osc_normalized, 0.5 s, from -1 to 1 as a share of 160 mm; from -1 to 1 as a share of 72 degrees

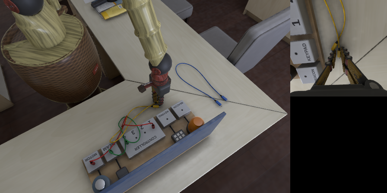R 556 -91 23, -1 0 -100, -67 74 1, 17. Base. Camera 634 -512 814, -16 47 -87, 97 24 -5

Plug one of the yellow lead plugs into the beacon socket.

[-0.025, -0.019, -0.006, 0.000, 0.000, 0.000, 0.74, 0.000, 0.000, 0.000]
